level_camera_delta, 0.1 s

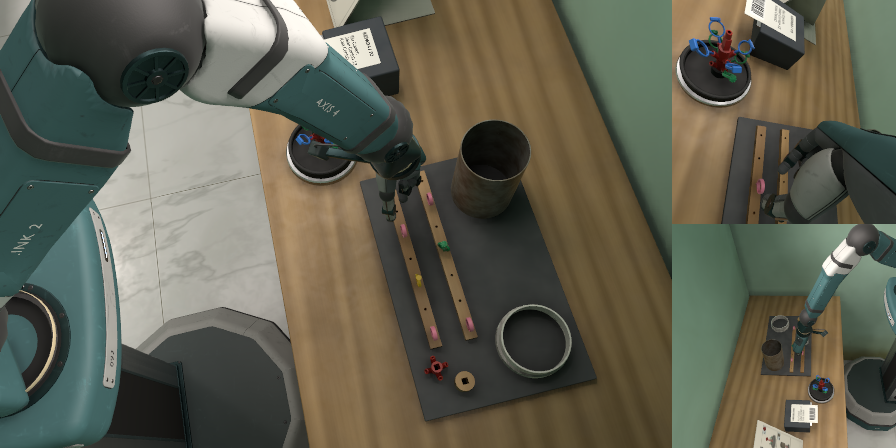R 24 835 349, -6 90 -44, 43 42 80, 17, tips 15 24 124, 15 69 125, 6 43 74. Base. Camera 945, -8 93 36, 100 8 0

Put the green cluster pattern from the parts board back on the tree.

R508501496505518500499t500500500i500500499m500500501 B500500500
